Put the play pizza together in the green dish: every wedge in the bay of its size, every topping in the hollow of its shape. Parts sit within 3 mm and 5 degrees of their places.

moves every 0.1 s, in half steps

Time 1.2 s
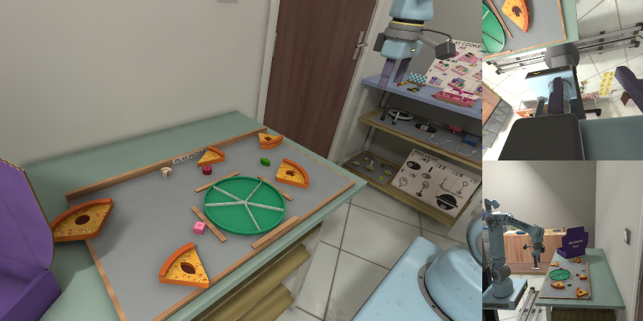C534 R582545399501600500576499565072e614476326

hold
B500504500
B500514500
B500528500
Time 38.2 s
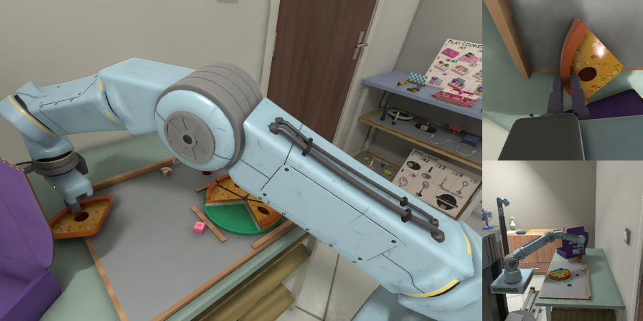C534 R420604352500600500579500439011e493534321

R523458500500484500500
R551464499500468500500
R576478497499454498500
R594484495499442498500
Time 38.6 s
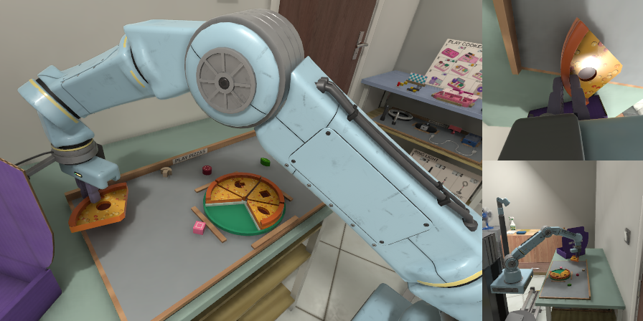C534 R433598352500600500593500463011e501520320

R605492493500434500500
R613496493500428500500e583422516
R624498495501420497500e590428519
R635500493501414497500
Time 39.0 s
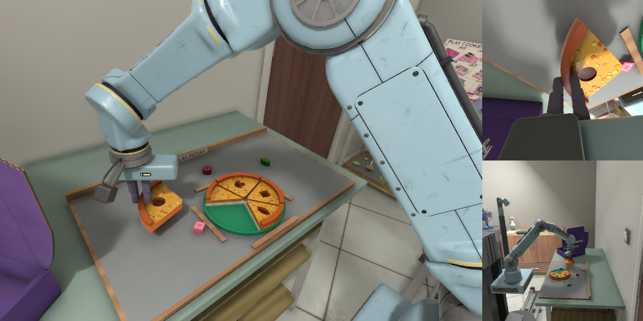C534 R459597351500600500598500520011e519503323

R638498491499414498500
R637498492499414498500
R626500494500418500500
R614504494500428500500
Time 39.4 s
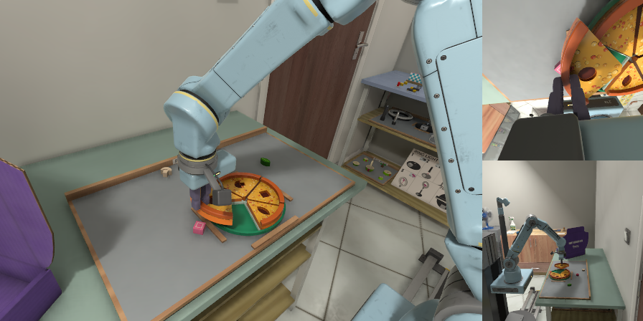C534 R488597349500600500567500574011e540490324

R582506496499448498500
R553508498499466498500
R525506498502482499500
R509506499
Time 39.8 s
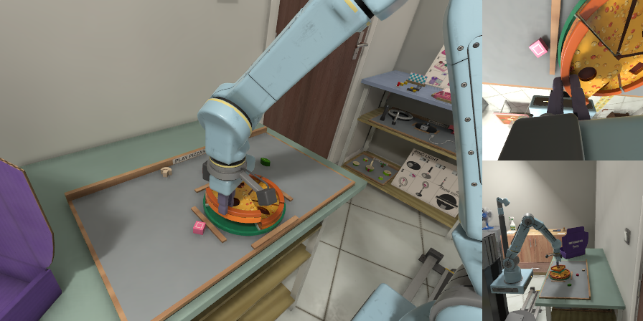C534 R498598348500600500549500587011e548487324

hold
hold
hold
R499506503
R499512503
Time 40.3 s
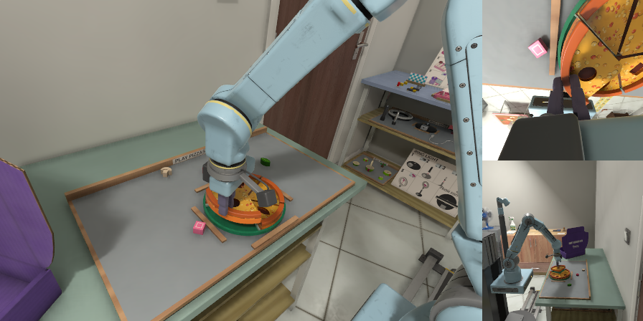C534 R498599348501600501549499587011e548487324

R500516500
R500520500500502500500
R500520500
R500518500
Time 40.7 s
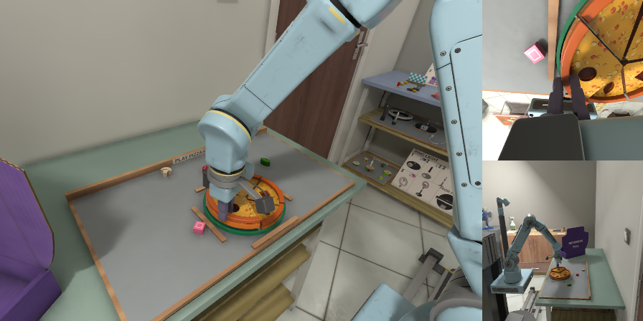C534 R498603348501600500549499587011e545489326

R500516500
R500512500
R500508500
hold
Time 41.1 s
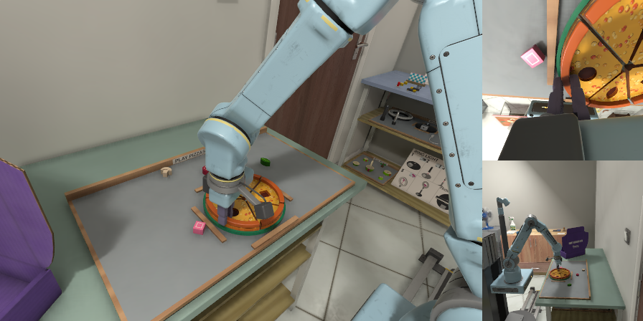C534 R498606348501600500549499587011e544490327

R501504502
hold
hold
R500504500500500500523
hold
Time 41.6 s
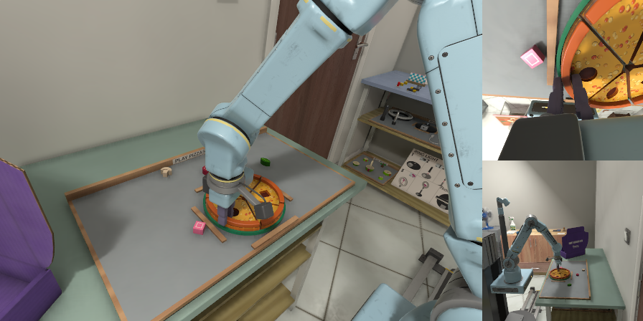C534 R498606348501600500549500587018e544490328

hold
hold
hold
hold
R500496500
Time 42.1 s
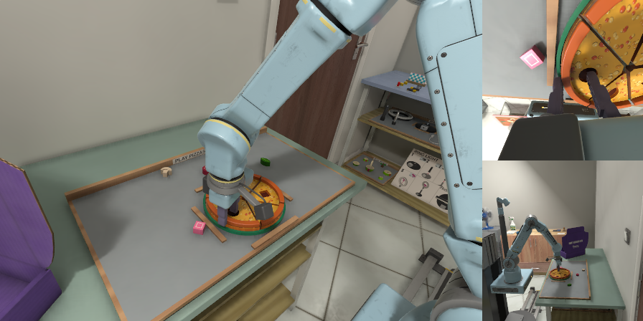C534 R498606348501600500549500587034e543490328

R499488498
R499480503
R496476512500502500500
R487478532500506500500
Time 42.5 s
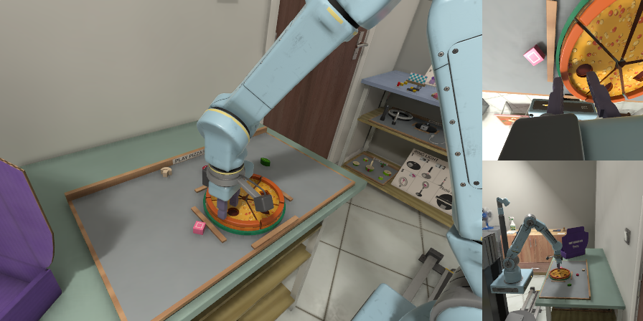C534 R497602350501600500551499586034e545489327

R478484559500512500500
R472490584500516500500
R466496597500518500500
R463500603500520500500
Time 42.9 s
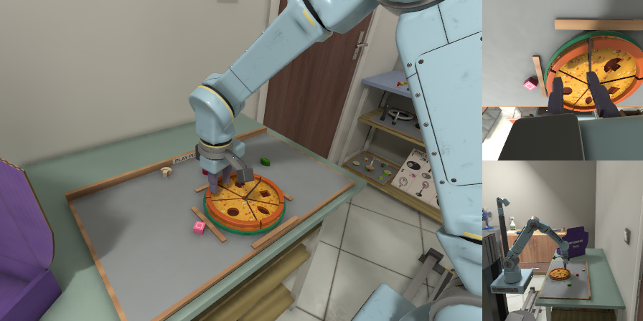C534 R491600369501600500561499579034e543494334

R463502603500520500500
R467502598500520500500
R470504587501518502500
R475508573501514502500
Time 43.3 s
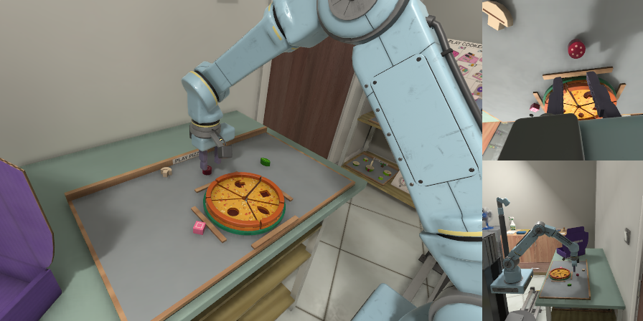C534 R484601389501600500571500570034e537504345

R481514549500510500500
R490518530500506500500
R496518512
R499512503
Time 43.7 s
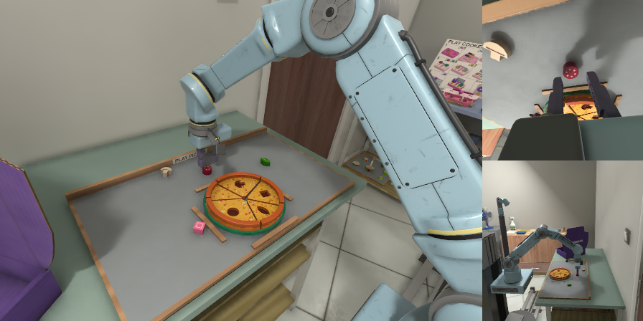C534 R482604395501600500574500567034e534509350

R499508498
hold
hold
hold
R500500500500508500500
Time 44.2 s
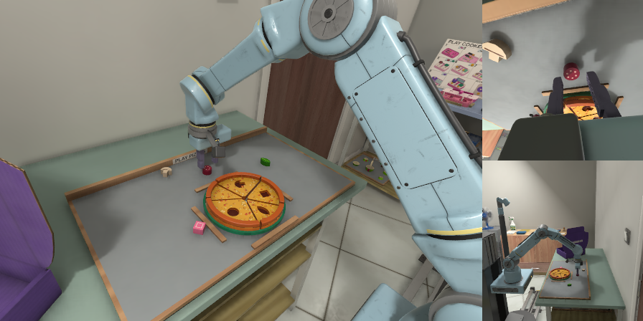C534 R482605395501600500574500567034e533510350

R499502503500516500500
R499504503500518500500
R498508501500516500500
R500514500500510500500
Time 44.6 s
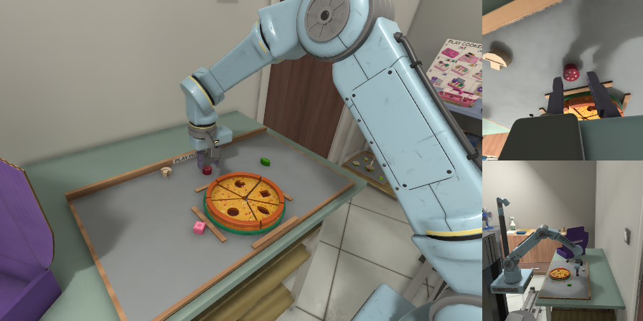C534 R482605395501600500581500559034e532510349

R500516500
R500514500e503506508
R499508498
R500504500
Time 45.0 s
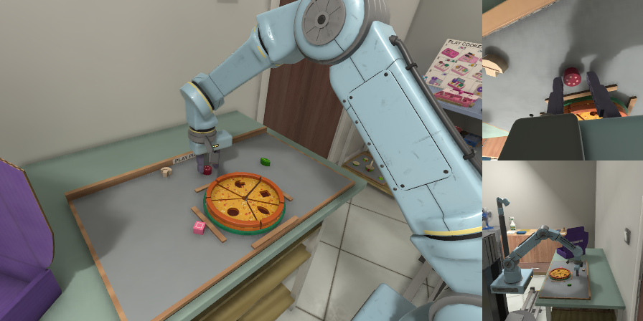C534 R481609395501600500583500556034e532511351

R500502500
hold
hold
R500500500500500500488
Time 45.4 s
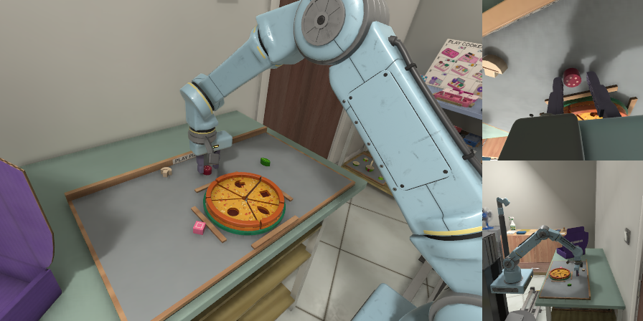C534 R481609395501600500583500556034e532512351

hold
hold
hold
R500500500500500500495
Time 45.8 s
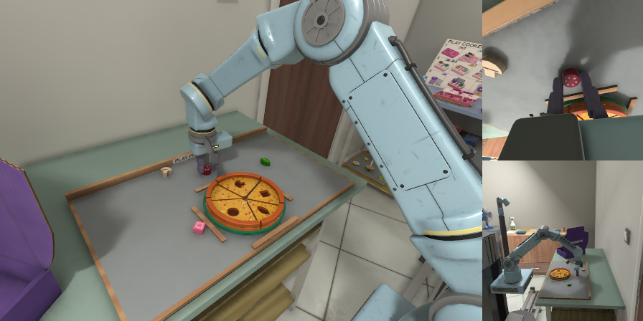C534 R481609395501600500583500556025e532512351

hold
R500498500
R500490500
R502480499500502500500
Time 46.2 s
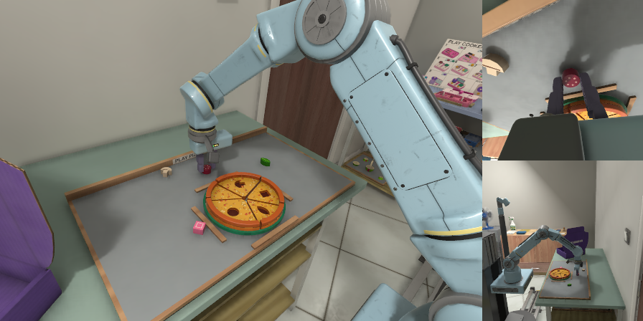C534 R481607395501600500583500556024e532511351

R505466492500506500500
R509458480500512500500
R520462457502530499500
R532474430500548500500
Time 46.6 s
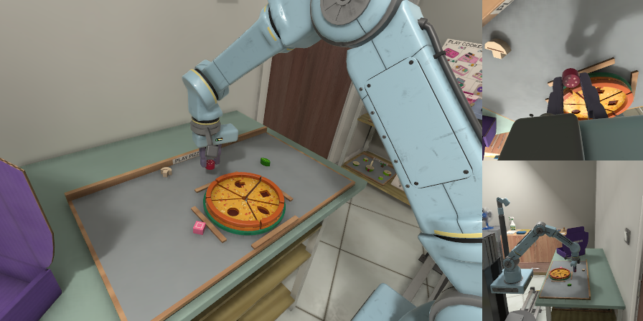C534 R485600388501600500591499541024e535504344

R540486413500558500500
R546494407500564500500
R545500410500562500500
R540500421499556498500
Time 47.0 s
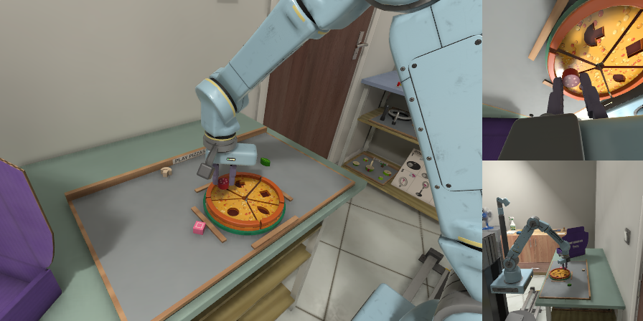C534 R494598369500600501600500496024e539493330

R532502435499548498500
R525506446500538500500
R517512463500526500500
R511516479499514498500
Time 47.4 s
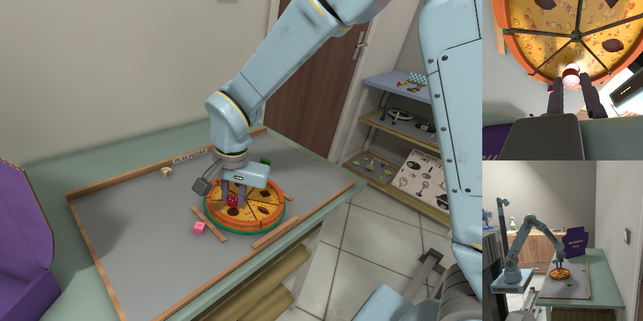C534 R499600358501600500596500471024e541489321

R505516490499508498500
R502514496
R501510497
hold
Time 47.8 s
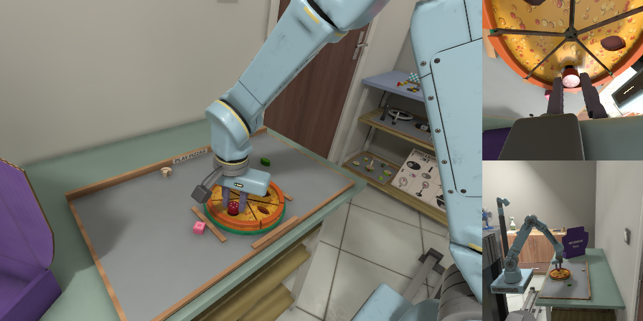C534 R500603357501600500595499469024e539490322

hold
hold
R499502503
R499504503
R498506501
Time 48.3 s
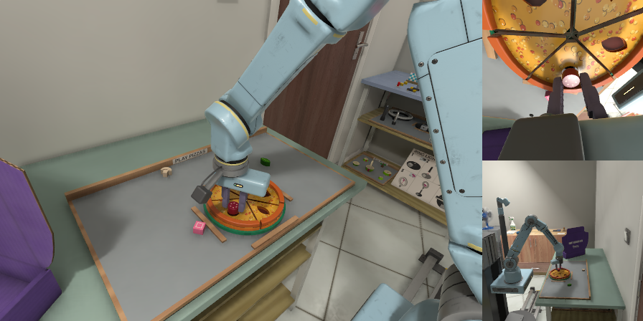C534 R500603357501600500595499469024e539490322

R500508500
R500510500
R500508500
R500506500
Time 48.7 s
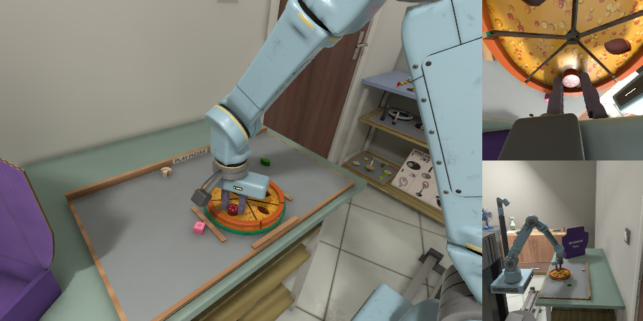C534 R500605357501600500595499469024e538491323

R500506500
hold
hold
R500500500500500500510
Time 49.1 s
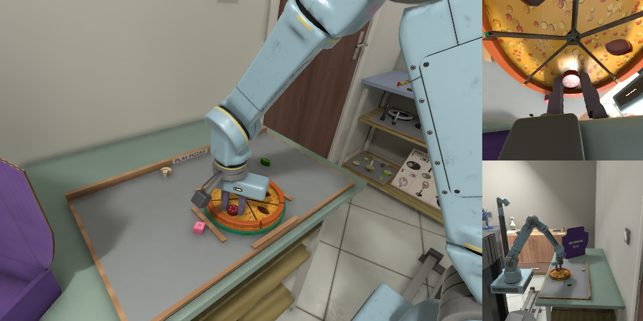C534 R500606357501600500595499469024e538491323

R500500500500500500507
hold
hold
hold
R500492500
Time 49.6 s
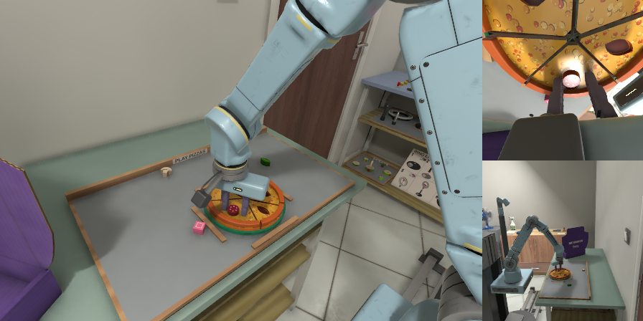C534 R500606357501600500595499469031e538491323

R497484499
R492480495
R485478491500498500500
R468482480500494500500
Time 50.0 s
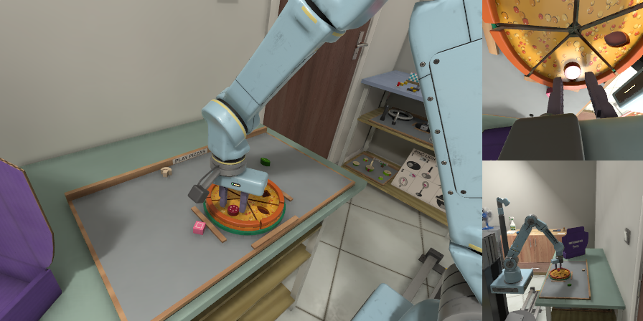C534 R498602356501600500595499469031e539490321

R451488471500490500500
R443496465500486500500
R444500464498486501500
R459508472498490501500
